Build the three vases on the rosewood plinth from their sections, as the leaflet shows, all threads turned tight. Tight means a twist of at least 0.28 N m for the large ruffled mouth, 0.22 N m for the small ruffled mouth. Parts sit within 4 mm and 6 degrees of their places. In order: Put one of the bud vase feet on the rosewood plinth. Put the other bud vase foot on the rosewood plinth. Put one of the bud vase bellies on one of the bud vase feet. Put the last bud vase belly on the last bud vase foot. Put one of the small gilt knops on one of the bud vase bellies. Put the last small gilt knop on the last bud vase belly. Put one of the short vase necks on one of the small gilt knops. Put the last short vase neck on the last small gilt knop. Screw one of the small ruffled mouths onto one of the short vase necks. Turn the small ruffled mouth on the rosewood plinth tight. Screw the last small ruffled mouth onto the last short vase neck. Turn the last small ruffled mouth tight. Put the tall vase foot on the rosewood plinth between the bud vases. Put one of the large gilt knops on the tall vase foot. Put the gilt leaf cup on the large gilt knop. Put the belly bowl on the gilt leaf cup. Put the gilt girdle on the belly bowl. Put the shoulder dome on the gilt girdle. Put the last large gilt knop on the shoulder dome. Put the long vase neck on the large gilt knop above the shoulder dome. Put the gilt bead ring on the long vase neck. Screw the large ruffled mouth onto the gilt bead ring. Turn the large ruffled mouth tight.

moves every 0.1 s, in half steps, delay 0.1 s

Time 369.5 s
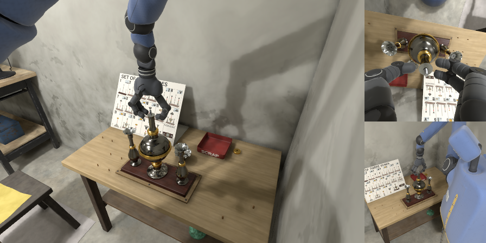C533 R466606427497600504407496537041t500468659i515531660m485531661e516446358

R535424519498486500500
R559442537500480500500
R577480547500476500500
R584516552500472500500
R585542554500470500500
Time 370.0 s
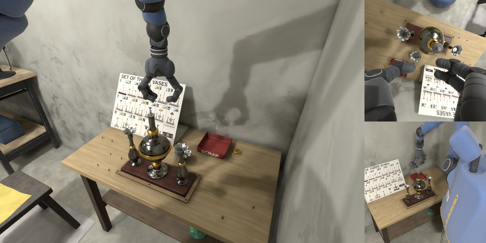C533 R477592434496600503403496525041t500467659i515531660m485532661e513437350

R580550551500470498500
R577554547500470498500
R577552546502468498500
R576554544502468498500
R579556545502468498500
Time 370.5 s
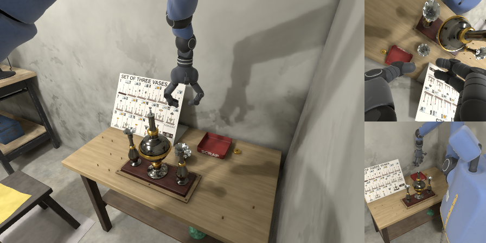C533 R499606448495600500400495496041t500467659i515531660m485532661e514446363

R578558543502470498500
R578560543502468498500
R579562537504468497500
R578564531504470497500
R579566527502470498500
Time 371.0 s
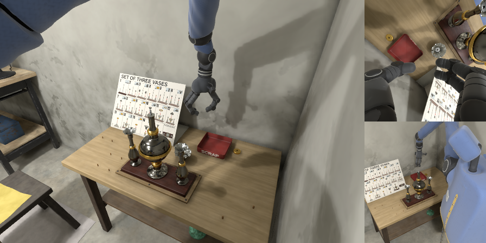C533 R523624461495600499407495465041t500467659i515531660m485532661e514458378

R578568521502468498500
R577572517502468498500
R576574513504468497500
R577576507504470497500
R576576503502470498500
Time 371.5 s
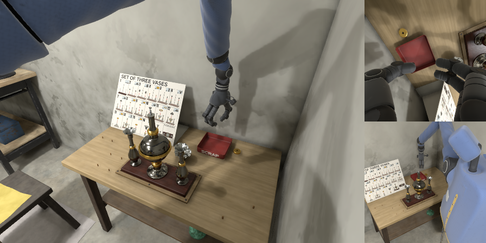C533 R544643466496600498421495439041t500467659i515531660m485532661e514475391

R575578497502470498500
R571578498504470497500
R571580496504472497500
R567578497502476498500
R556574497502484498500
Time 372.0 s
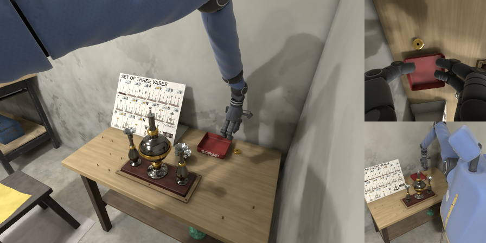C533 R564665467496600497440496420041t500467659i515531660m485532661e515496399

R544570495502490498500
R528560496502494498500
R514546497
R505530497
R499516496502500500500
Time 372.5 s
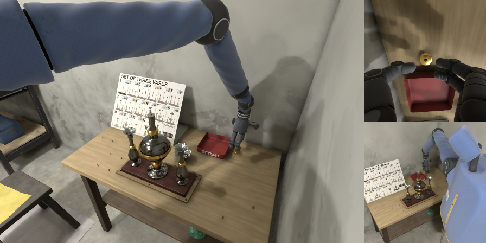C533 R572681467497600497446496416041t500467659i515531660m485532661e515517402

R499504496
R497502496
hold
hold
hold
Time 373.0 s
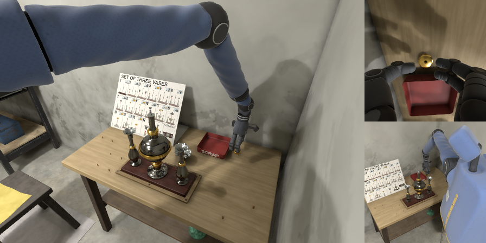C533 R572683467497600497446496416041t500467659i515531660m485532661e515520402

R499508496
R499520496
R499530496
R500528498502500498500
R497522496
R499512496
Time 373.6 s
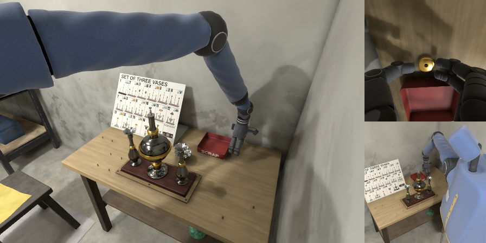C533 R573688467497600497446496416041t500467659i515531660m485532661e514526402

hold
R499500496
hold
hold
hold
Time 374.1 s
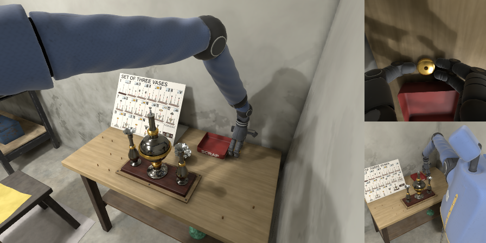C533 R572691467498600498446497416041t500467659i515531660m485532661e514528402

R499498496t500506500i500495500m500494500
R499500496
Ri500495500
Rt500503500i500495500m500494500
Rt500497500i500495499m500499499
Rt500499499i500499499m500498499
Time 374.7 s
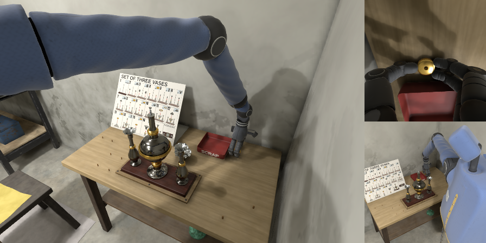C533 R573691467498600498446497416031t500472659i515526660m485526661e514528402

Rt500502498i500497498m500497498
R499498496t500507498i500496498m500495498
Rt500507498i500495498m500494498
Rt500508498i500493498m500493498
hold
hold
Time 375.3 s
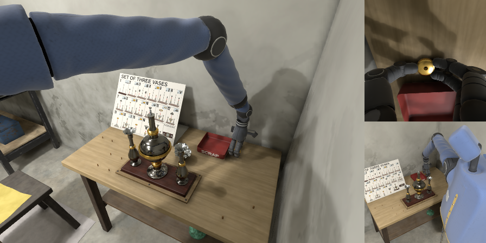C533 R572692467498600498446497416028t500473657i515524660m485523660e514528402

hold
R499494496
R499490496
R499486496
R499478496
R497464496
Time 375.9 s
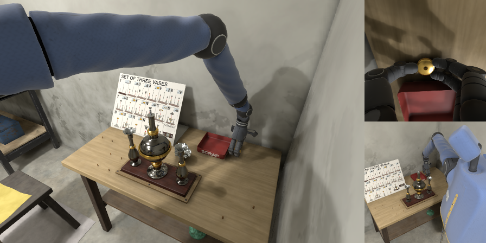C533 R572690467498600498446497416028t500473658i515524660m485523660e514527402

R493448497500502500500
R477434499500506502500
R457420501500512502500
R439414502500518500500
R427414503498524500500
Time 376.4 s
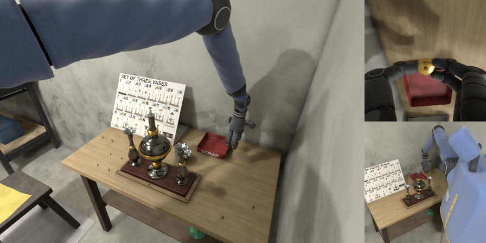C533 R568677467497600498442497418028t500473658i515524660m485523660e515511402

R421416504498528502500
R419418504498530502500
R421418502498530502500
R420418498498530502500e503448475
R419418492498532502500
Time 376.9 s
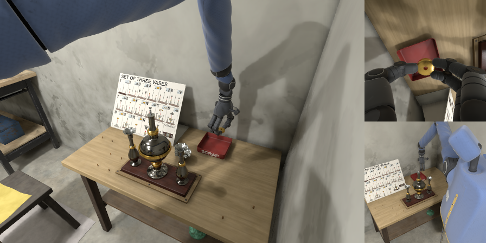C533 R546654468497600499422497438028t500473658i515524660m485523660e514486396

R418422486498532502500
R416424480498532502500
R415426475498530502500
R414426471498530502500
R415430464499532504500
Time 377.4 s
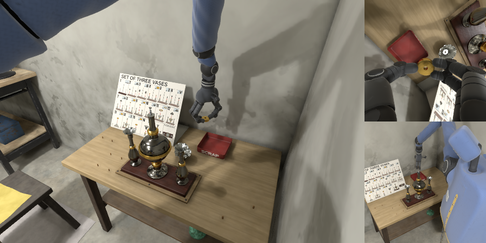C533 R524634464497600500407497462028t500473658i515524660m485523660e515468385

R416434458498532502500
R415436456498532502500
R413438455498530502500
R414438450498530502500
R414438450498532502500
